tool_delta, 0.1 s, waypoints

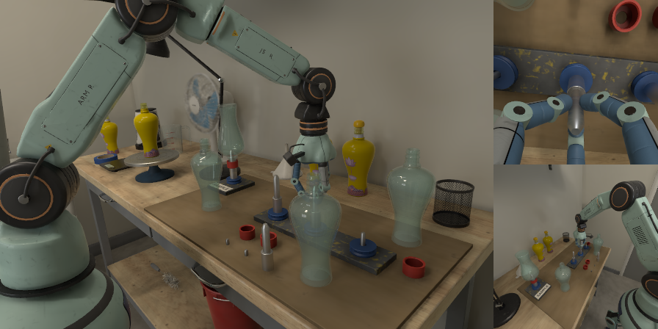R 136 303 711, 0 100 1, -28 -1 96, 12, tips 0 -13 146, 12 6 146, -13 8 146. Base. Camera 419, -2 29 96, 100 7 0

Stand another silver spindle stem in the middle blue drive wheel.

R500500501501501500516t500489500i509505500m491505500 B500500500
